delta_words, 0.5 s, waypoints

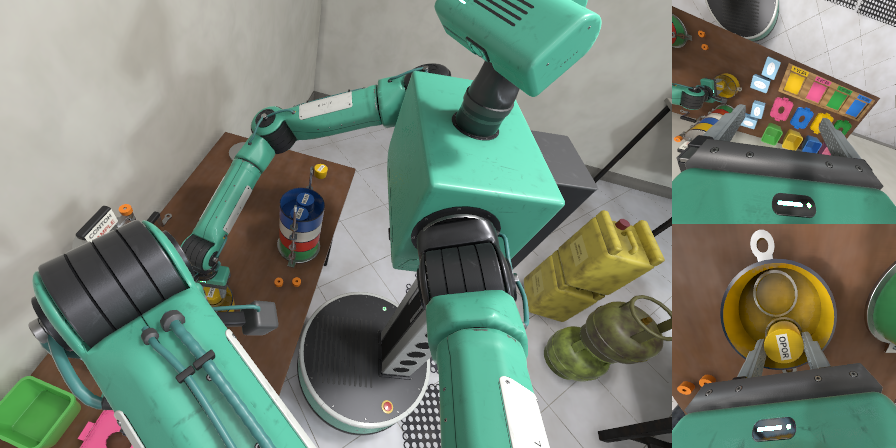R -234 940 459, 0 100 0, -100 0 9, 53. L -117 434 109, -1 100 -1, -6 -1 -100, 110. Base. Camera 1747, 11 78 62, 99 -13 0

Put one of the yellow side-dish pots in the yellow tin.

R down 8 tipaway 0 open 11 L right 0 tipaway 0 B500500500
